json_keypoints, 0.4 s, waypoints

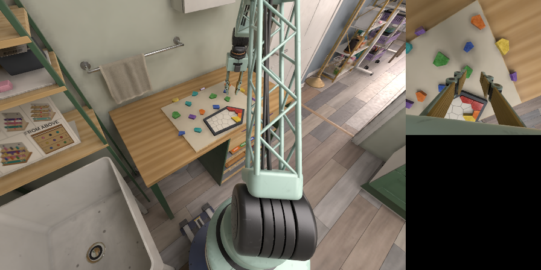R 688 -574 85, -2 2 -100, -60 -80 0, 46. Base. Camera 41 164 785, 50 -38 -77, -60 -80 0
{"arm": {"points": [690.4, -576.4, 204.7, 708.0, -548.1, 84.8, 668.3, -600.6, 84.7]}, "base": [0.0, 0.0, 0.000]}

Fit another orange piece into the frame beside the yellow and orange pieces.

{"arm": {"points": [775.0, -634.5, 199.9, 773.9, -602.1, 79.8, 776.2, -667.8, 80.0]}, "base": [-0.3, 0.0, 0.000]}
